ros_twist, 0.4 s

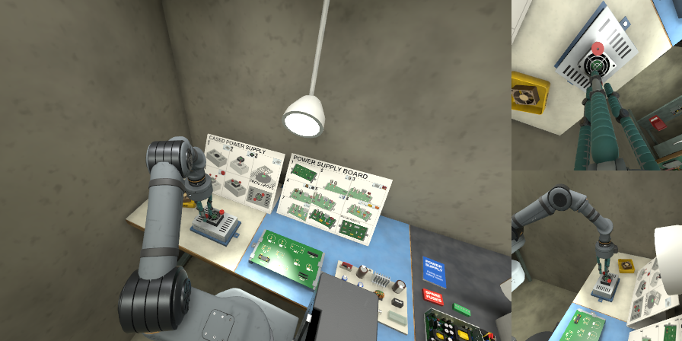R 427 -377 106, 0 0 -100, -100 7 0, 30. Base. Camera -25 92 881, 32 -69 -65, -91 -42 0

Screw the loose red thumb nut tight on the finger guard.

twist: {linear: {x: -0.001, y: -0.001, z: 0.000}, angular: {x: 0.01, y: 0.01, z: 2.07}}
gripper: {position: 0.030}
cmd_vel: {linear: {x: 0.000, y: 0.000}, angular: {z: 0.000}}
